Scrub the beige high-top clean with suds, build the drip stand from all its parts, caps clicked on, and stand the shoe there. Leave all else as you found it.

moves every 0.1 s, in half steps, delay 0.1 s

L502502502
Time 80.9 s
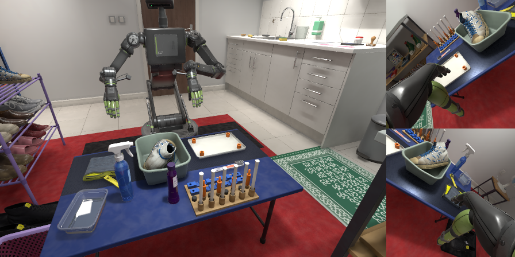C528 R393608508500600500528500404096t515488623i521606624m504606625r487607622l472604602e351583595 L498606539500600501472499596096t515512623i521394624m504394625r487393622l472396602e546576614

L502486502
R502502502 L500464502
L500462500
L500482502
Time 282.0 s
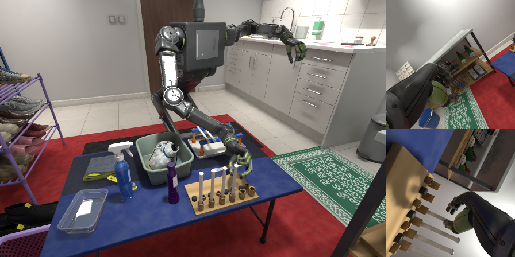C528 R542628399460526412591500459020t515529624i523565625m507564625r490540566l479539559e476575469 L646545546510593463476538589030t515476624i521431626m504430625r487429621l473428610e599507652

R493506488t500499500i500501500m500502500
R485512473
R484510469498500500500
R489508477
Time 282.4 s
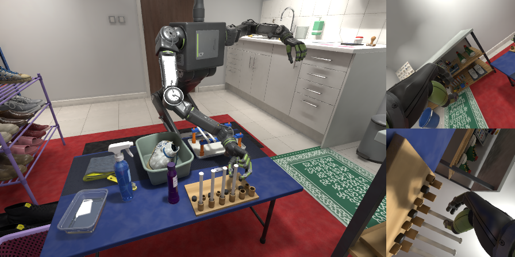C528 R541630396460526412591500459022t515529624i523565625m507565625r490540566l479539559e476575468 L646545546510593463476538589030t515476624i521431626m504430625r487429621l473428610e599507652

R491506482
R491504486
R494502490
R496502492
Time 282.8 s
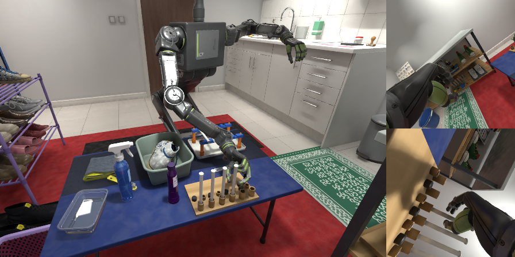C528 R539631391460526412591500459022t515528624i523566625m507566625r490540566l479539559e477575468 L646545546510593463476538589030t515476624i521431626m504430625r487429621l473428610e599507652

hold
hold
hold
hold
Rt500506500i500496500m499495500
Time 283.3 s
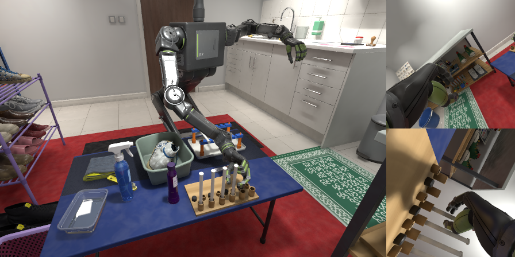C528 R538631390460526412591500459022t515528624i523566625m507566625r490540566l479539559e477574468 L646545546510593463476538589030t515476624i521431626m504430625r487429621l473428610e599507652

hold
Rt500505500i500496500m500495500
Rt500505500i500496500m500495500
Rt500504500i500496500m500495500
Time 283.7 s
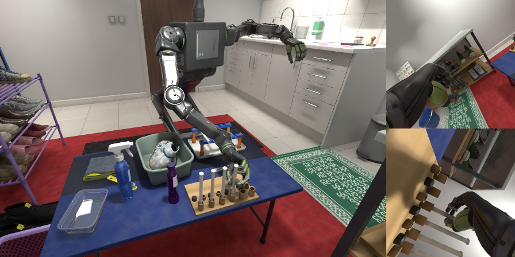C528 R538631390460526412591500459012t515534625i523561625m506560625r490540566l479539559e477574468 L646545546510593463476538589030t515476624i521431626m504430625r487429621l473428610e599507652

Rt500505500i500496500m500495500
Rt500502499i500501500m500499499
Rt500507497i500499499m500497498r500500499l500500499
Rt501509497i499498499m500496498r500500497l501500497
